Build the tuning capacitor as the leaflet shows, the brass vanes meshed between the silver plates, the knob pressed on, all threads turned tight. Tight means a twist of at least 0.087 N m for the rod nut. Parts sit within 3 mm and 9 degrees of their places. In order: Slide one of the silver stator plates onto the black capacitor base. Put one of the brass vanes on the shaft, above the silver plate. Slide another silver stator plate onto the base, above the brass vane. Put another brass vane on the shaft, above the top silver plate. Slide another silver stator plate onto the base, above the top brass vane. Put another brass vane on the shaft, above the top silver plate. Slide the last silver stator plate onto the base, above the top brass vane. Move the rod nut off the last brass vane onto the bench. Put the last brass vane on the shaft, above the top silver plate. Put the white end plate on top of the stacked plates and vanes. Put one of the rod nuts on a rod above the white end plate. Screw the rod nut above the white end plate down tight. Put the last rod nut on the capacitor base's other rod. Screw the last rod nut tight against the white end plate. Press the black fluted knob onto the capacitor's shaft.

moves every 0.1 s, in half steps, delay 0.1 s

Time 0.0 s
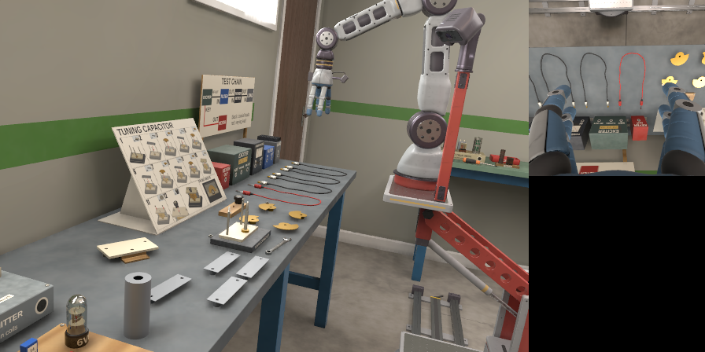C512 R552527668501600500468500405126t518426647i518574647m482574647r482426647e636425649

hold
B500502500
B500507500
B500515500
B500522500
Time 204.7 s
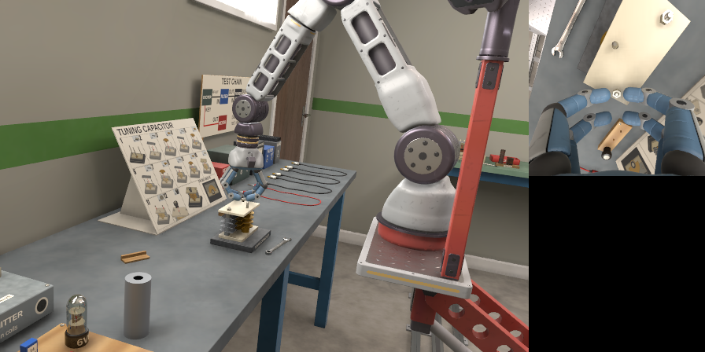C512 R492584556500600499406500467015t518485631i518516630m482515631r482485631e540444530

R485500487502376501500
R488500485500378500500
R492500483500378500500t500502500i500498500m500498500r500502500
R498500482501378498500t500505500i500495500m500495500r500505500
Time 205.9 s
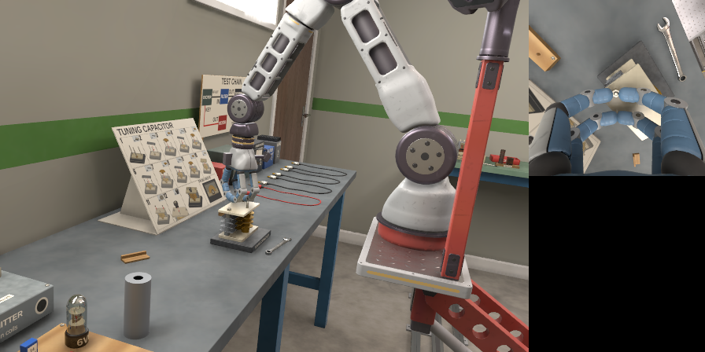C512 R489584550501600500555500416005t518489630i518510630m482507631r482493631e539443527

R495502511499570502500
R496502514500596500500i500492496m500495497
R498502518500614500500t500505498i500491496m500494497r500506497
R502502518500622500500i500490495m500494496
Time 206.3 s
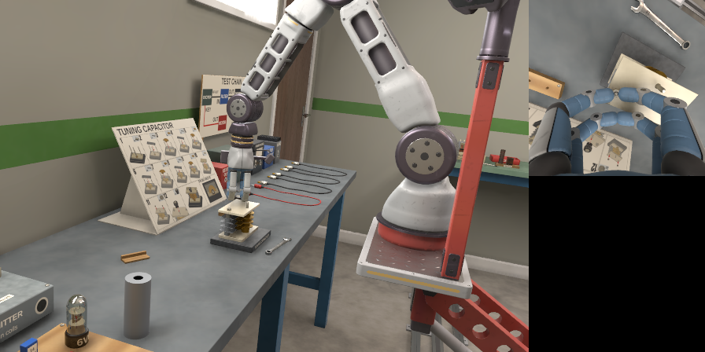C512 R488584552500600500503500400005t518489630i518510631m482506630r482494630e538444528

R507502519500622500500t500506497m500493496r500507496
R510502517499622502500i500489493m500492495r500508495
R514502514499622502500t500507496i500488493m500491495r500509495
R517502511498624499500
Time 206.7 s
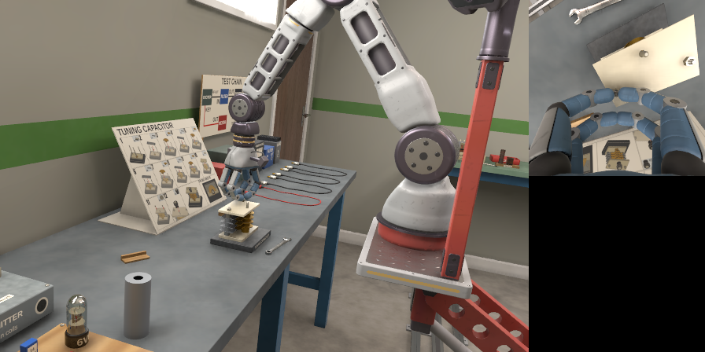C512 R490584555500600500425500434005t518489630i518510631m482506629r482494629e539444529

R519502508498622499500t501508496i500486492m500490494r500510494
R521502502500622500500
R520502499500622500500
R519502493500622500500
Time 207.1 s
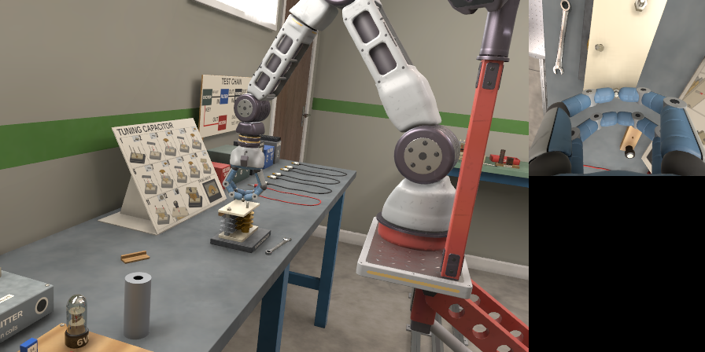C512 R494584557500600500402500517004t519490631i518510631m482506629r482494630e541443530

R517502490500620500500
R514504486500620500500
R511504483499622502500
R506504480499622502500
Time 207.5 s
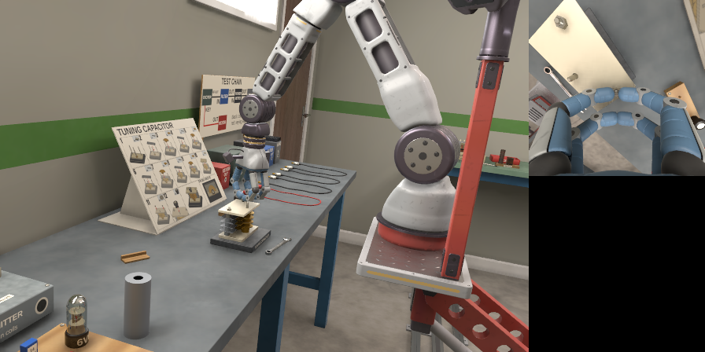C512 R497584554500600500451500587004t519490631i518510631m482506629r482494630e542442529

R503502481498620499500
R500502483498606499500
R496502485498588499500
R496502492500552500500
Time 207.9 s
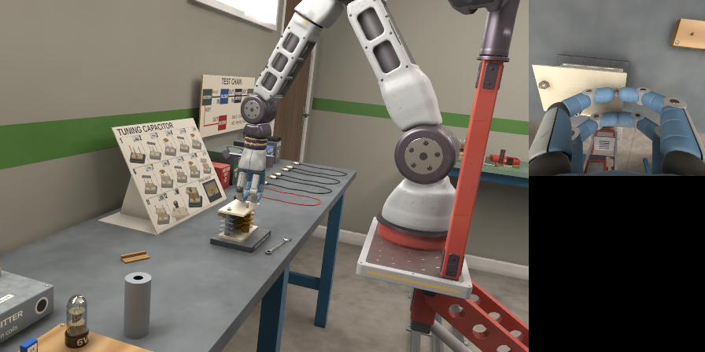C512 R497584551500600500529500596004t519490631i518510631m482506629r482494630e543441527

hold
R498504499500502500500
hold
Rt499506496i501489493m500492495r500508495
R500502500500494500500t500502499i500496498m500497499r500503499
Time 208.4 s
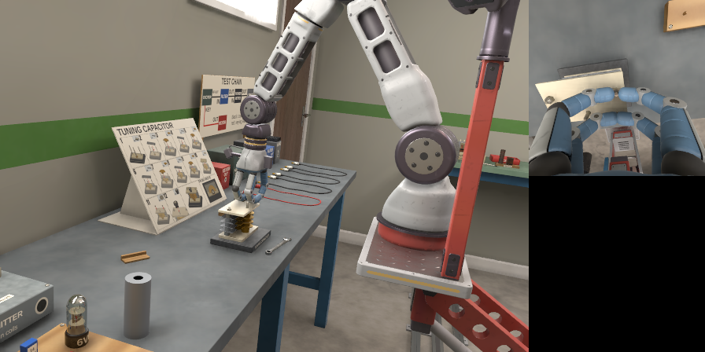C512 R497584550499600500544500590004t519490631i518510631m482506629r482494630e543441527

R501502503500482500500t500499500i500500501m500501500r500499500
R503502507501454498500i500501500
R502502511501426498500t500498500r500499500
R500502514501402498500i500502500m500501500r500499500
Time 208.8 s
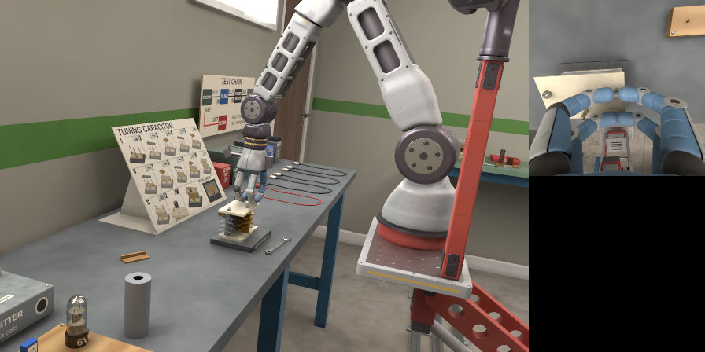C512 R497584551500600500530500595005t519489631i518510631m482507630r482493630e543441527

R498502518500386500500t500496500i500504500m500503500r500497500
R495500518500380500500t500495500i500506500m500507500r500493500
R492500516501378498500t500497500m500507500r500493500
R487500513501378498500i500502500
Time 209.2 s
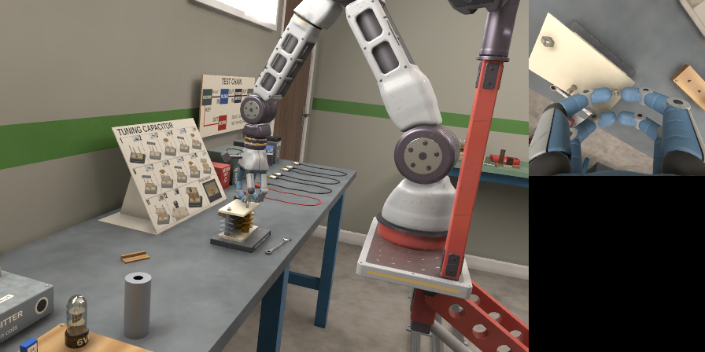C512 R497584554500600500454500589013t519485631i518514631m482510630r482490630e543442529

R485500512500378500500m500503501
R483500508500378500500
R481500504502378501500
R481500499502378501500i500499500
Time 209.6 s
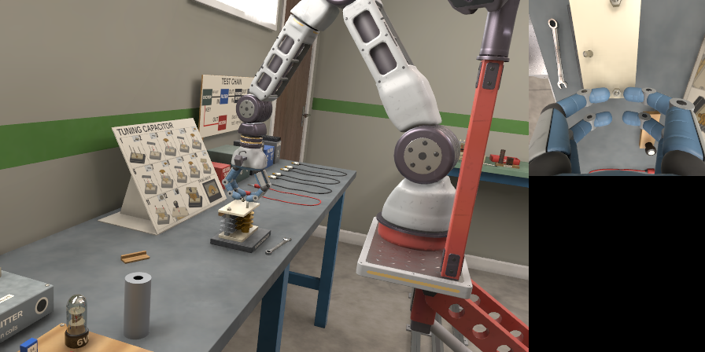C512 R494584556500600500402500521016t519484631i518516631m482515630r482485630e541443530

R482500495500378500500
R482500490501378498500
R485500487503378499500
R490500483502378501500
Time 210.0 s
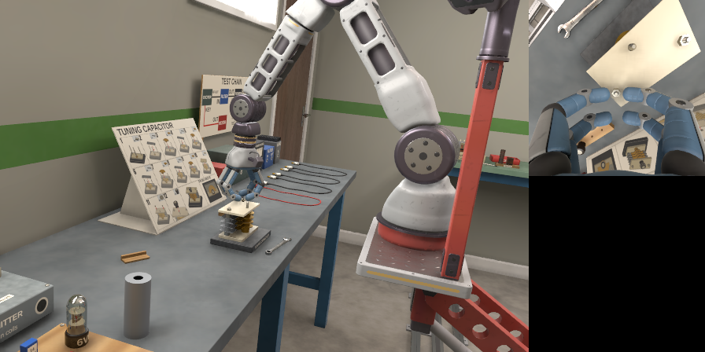C512 R490584556500600500422500437015t519484631i518516631m482515631r482485630e539444530

R492500483500378500500t500502500i500498500m500498500r500501501
R498500482500378500500t500505500i500495500m500495500r500504501
R501500481500380500500i500495500
R504500483500392500500t500504500i500495500m500495500r500505500
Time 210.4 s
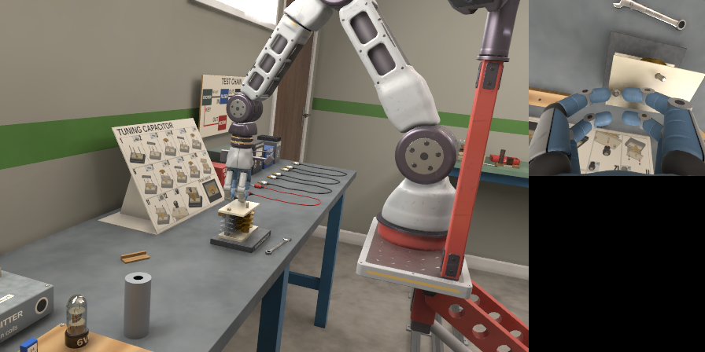C512 R488584553500600500488500401014t519485631i518515631m482515631r482485631e538444528

R505500489503412499500t500499500i500494500m500495500r500506500
R504500493502452501500i500499500m500495500r500506500
R501500498500488500500i500500499m500495500r500506500
R499502502500506500500t500502499i500496497m500498498r500502498
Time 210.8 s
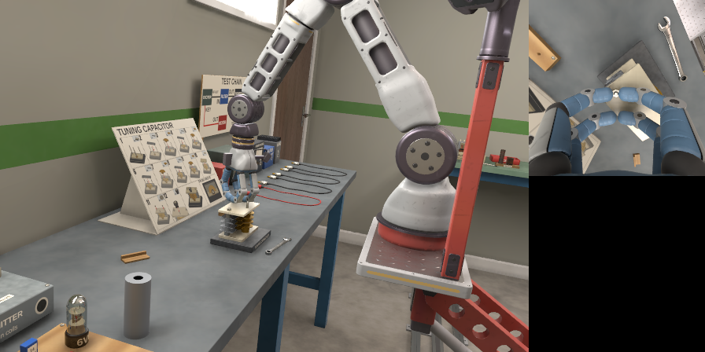C512 R489584549500600500557500418006t519488631i518510632m482508631r482492631e539443526

R498502503500514500500t500504498i500493496m500496496r500504496
R497500505500540500500
R495500511498572499500t500504498i500493497r500504497
R496500517497598501500m500496498
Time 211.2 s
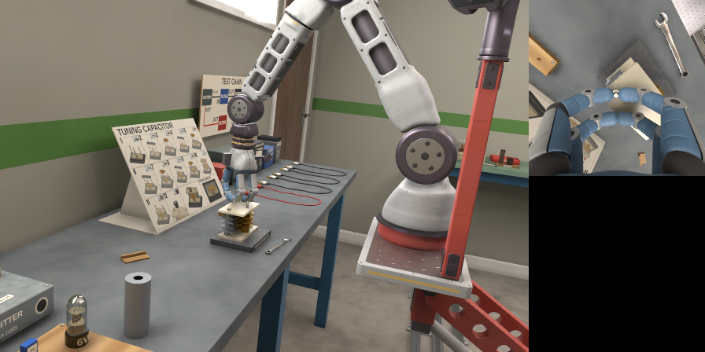C512 R489584550500600500545500411005t519489630i518510630m482506629r482494630e538443527

R499500519499612502500i500492496m500495498r500504498
R504502519500620500500t500504498i500491495r500505497
R507502519500622500500t500505498i500490495m500494497r500506497
R510502517500622500500
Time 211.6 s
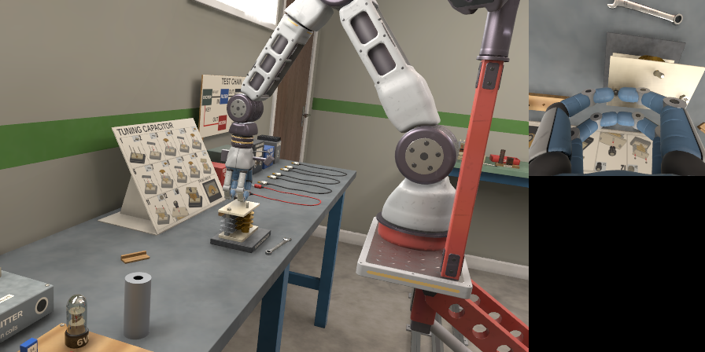C512 R489584553500600500470500405005t519489630i518510631m482506629r482494629e538444529

R514502514500620500500t500506497i500488494m500492496r500508496
R518502510499620502500
R520502506499622502500t500507496i500486492m500491494r500509494
R521502502498622499500
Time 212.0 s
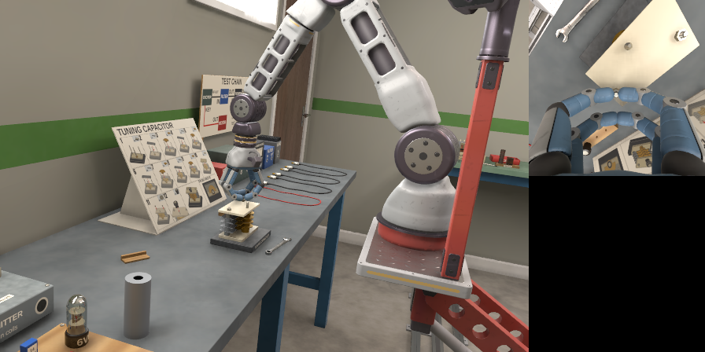C512 R491584556500600500407500463005t519489630i518510631m482506630r482494630e540444530

R520502499498622499500i500485491m500490494r500511494
R519502493500622500500
R517502490500622500500
R514502486500620500500
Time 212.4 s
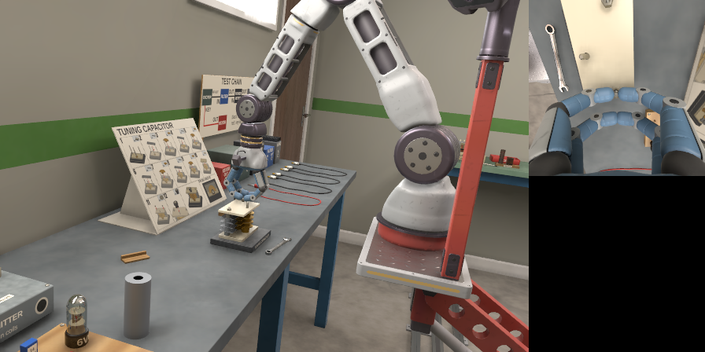C512 R495584556500600500413500549004t519489630i518510631m482506630r482494630e542443530

R511502483499620502500
R508502481499622502500
R503502481498620499500
R500502483498606499500
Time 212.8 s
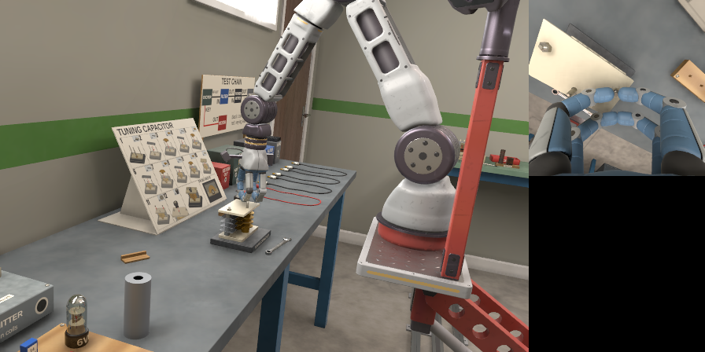C512 R497584553499600500482500598004t519489630i518510631m482506630r482494630e543441529

R497502486500588500500
R497502491500552500500
Rt500506497i500489493m500492495r500508495
R500502500500498500500t500502499i500496498m500497498r500503498
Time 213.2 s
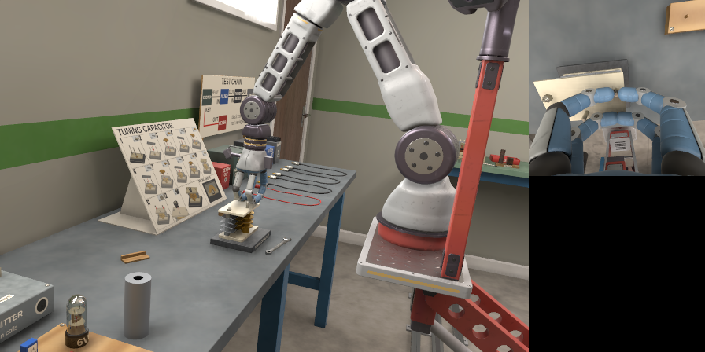C512 R497584550500600500542500591004t519489630i518510631m482506630r482494630e543441527

R501502503500484500500t500499500i500500501m500501500r500499500
R501502506500456500500i500501500
R503502509500426500500t500498500m500501500r500499500
R500502514501400498500t500498500i500502500m500501500r500499500
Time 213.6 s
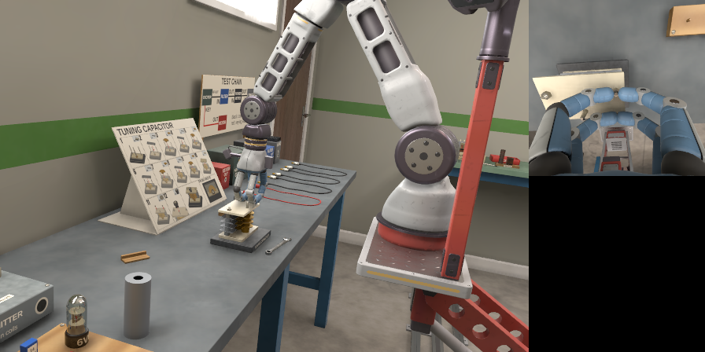C512 R497584551500600500531500595006t519489630i518510631m482507630r482493630e543441527

R498502518501386498500t500496500i500503500m500503500r500497500
R493500517500380500500t500495500i500506500m500507500r500493500
R490498518500378500500t500497500m500507500r500493500
R487500515501376498500t499500500i500503499
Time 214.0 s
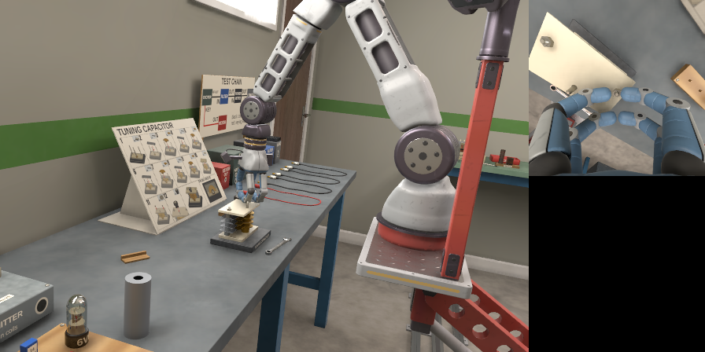C512 R497584554500600500455500589013t519485630i518514631m482510630r482490630e542442529

R485502512501376498500i500500499r500497500
R483500508500378500500
R481498504502378501500i500499500
R482500498502378501500
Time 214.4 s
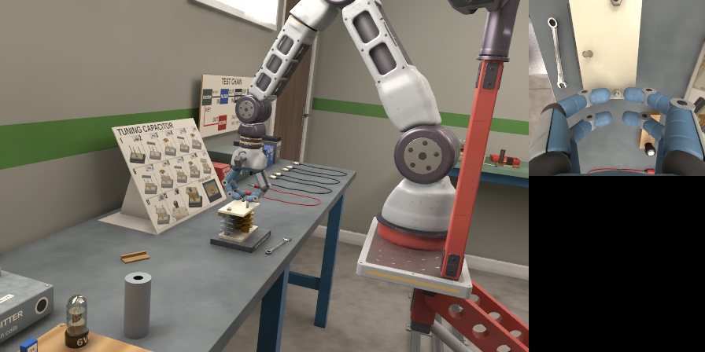C512 R494585556500600500402500521016t518485630i518516630m482515630r482485630e541443531

R482500495500378500500
R482500490500378500500
R485500487500378500500
R490500483503378499500
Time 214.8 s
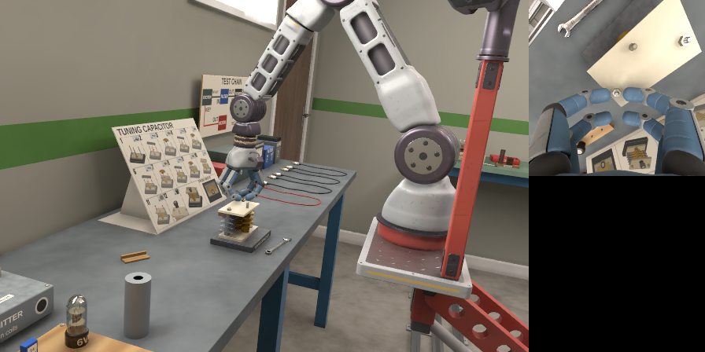C512 R490584556500600500422500437015t518485630i518516630m482515630r482485630e539444530

R492500483503378499500t500502500i500499500m500499500r500502500
R496500481500378500500t500505500i500495500m500495500r500505500
R500502483500380500500
R506500484500394500500t500504500i500495500r500505500
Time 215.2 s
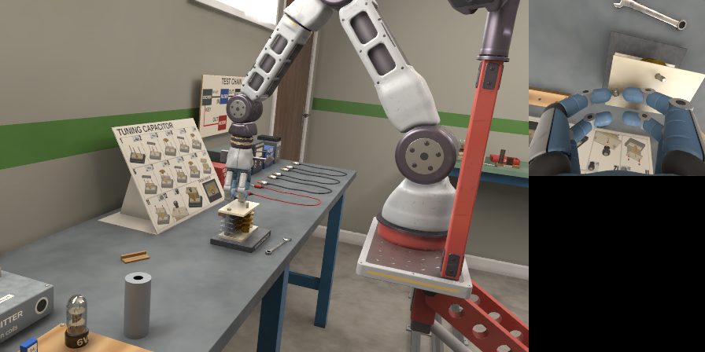C512 R488584552500600500500500400012t518487630i518515630m482514630r482486630e538444528

R506500487500414500500t500498500i500495500m500495500r500505500
R504500493500452500500i500501500r500505500
R501500498500486500500i500501500m500495500r500505500
Rt500501500i500499500m500499500r500501500
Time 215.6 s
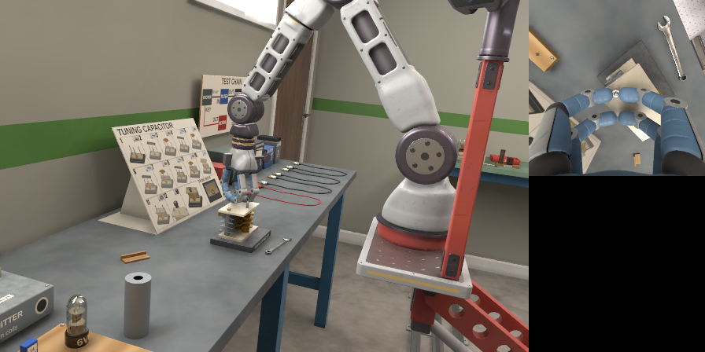C512 R489584549500600500557500418007t518487631i518510631m482508630r482492631e538443527

Rt500504498i500493497m500496497r500504497
R500500500500502500500t500506498i500491496m500494496r500506496
Rt500504498i500493497m500495497r500505497
hold
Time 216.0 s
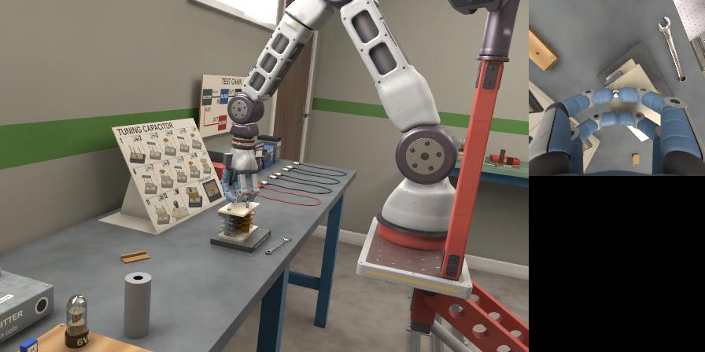C512 R489584549500600500556500417005t518489630i518510630m482507630r482494630e538443527

Ri500493497
R499502502500504500500t500504498i500492496m500495497r500506497
R498502503500512500500t500505498i500491496m500494497
R496502507500540500500t500505497i500490495m500493496r500507496
R493502510500570500500
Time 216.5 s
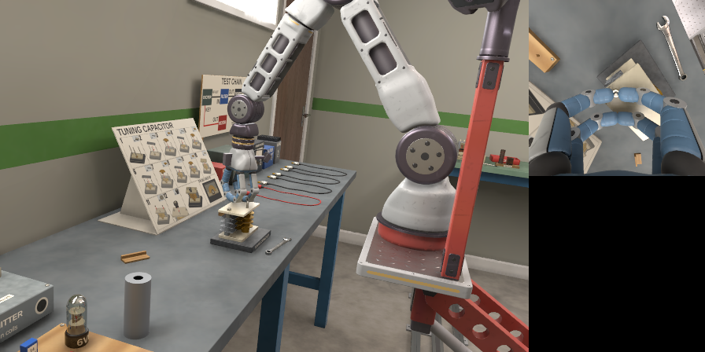C512 R489584550500600500553500415005t518489630i518510631m482506629r482495630e538443527

R494502516500598500500t500506497i500488494m500491496r500508495
R498502518499614502500t500507496i500488493m500491495r500509494
R501502520499620502500i500487492m500490494r500510494
R507502519500622500500
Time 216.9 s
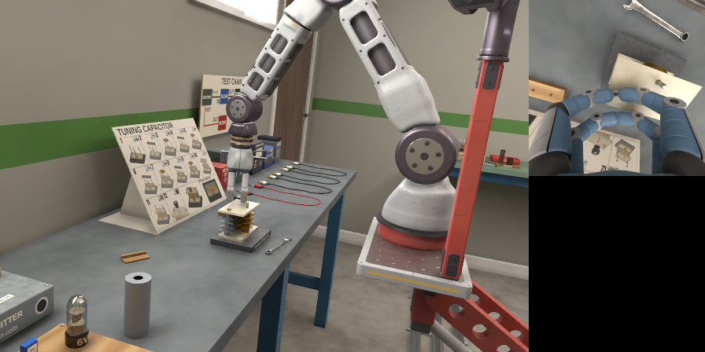C512 R488584552500600500492500400005t518489630i518510631m482506630r482494630e538444528

R510502517500622500500
R514502514500622500500
R517502511499622502500
R519502508499622502500
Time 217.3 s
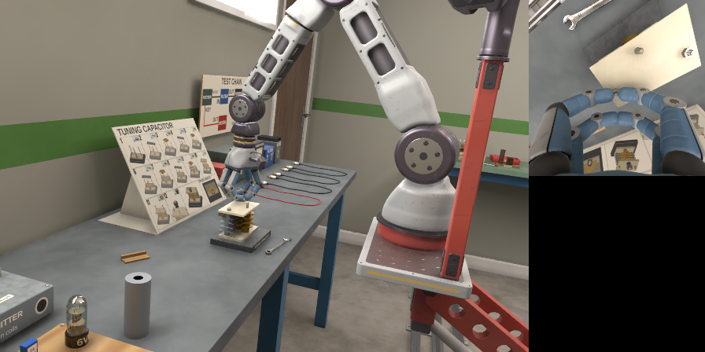C512 R490584556500600500418500443005t518489630i518510631m482506630r482494630e539444530

R519502503500622500500
R520502499498622499500
R519502493498622499500
R518502491500622500500
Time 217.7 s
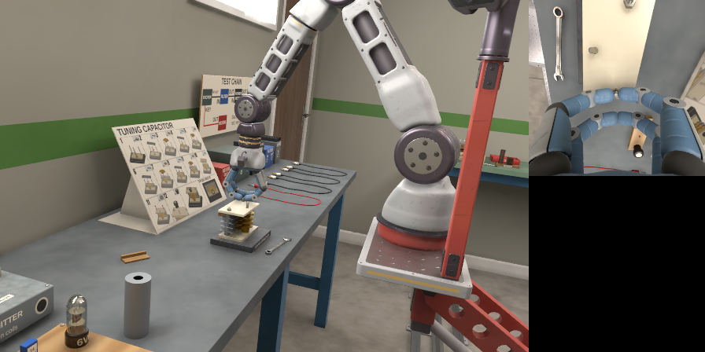C512 R494584556500600500404500528005t518489630i518510631m482506630r482494630e541443530

R516502487500620500500
R513502485499620502500
R508502481499622502500
R503502481498620499500
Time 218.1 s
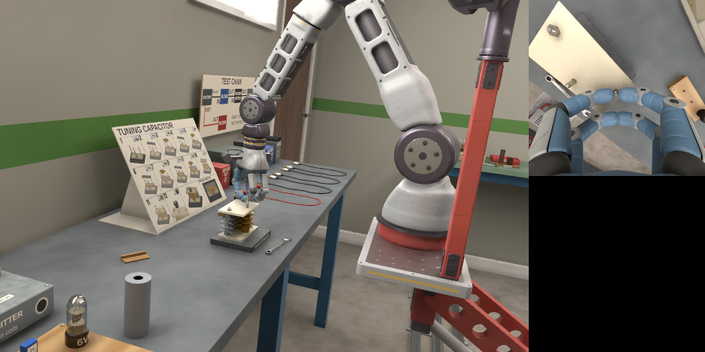C512 R497584554500600500461500592005t518489630i518510631m482506630r482494630e542442529

R500502483498606499500
R497502486498588499500
R498502492500552500500
Rt500506497i500489494m500492495r500508495
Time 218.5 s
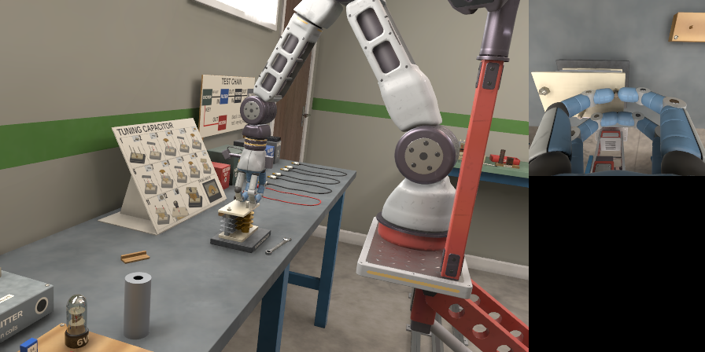C512 R497584551500600500536500593005t518489630i518510631m482506630r482494630e542441527

R501502498500496500500t500502499i500496498m500497498r500503498
R502502501500484500500t500499500i500501500m500501500r500499500
R502502504500456500500
R503502509501428498500t500498500i500501500m500501500r500499500
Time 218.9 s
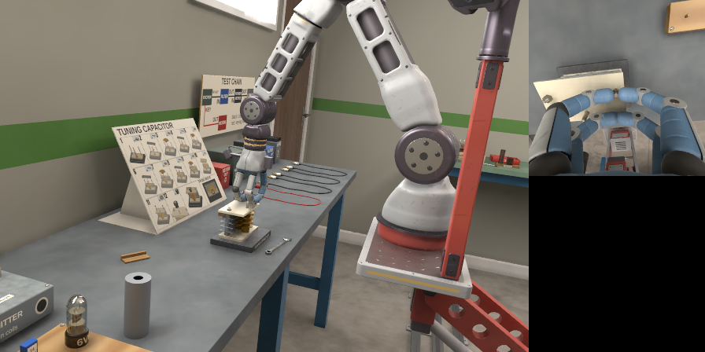C512 R497584550500600500539500592005t518489630i518510631m482507630r482494630e542441527

R502500516501402498500t500498500i500501500m500501500r500499500
R498500518500386500500t500496500i500503500m500503500r500497500
R493500517500380500500t500496500i500505500m500507500r500493500
R490500518501378498500t500498500r500493500
